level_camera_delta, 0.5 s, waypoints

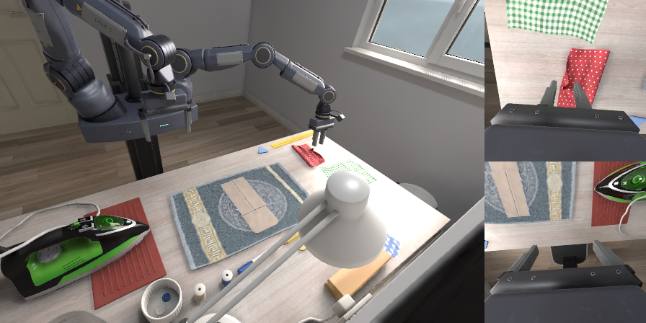R -189 383 592, 0 100 0, -85 0 -52, 110. L 406 579 897, 7 98 -17, -87 -2 -49, 33. Camera 641, 5 63 78, 100 -8 0

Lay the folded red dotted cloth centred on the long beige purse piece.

R500500500500500500500 L489497522504434508500
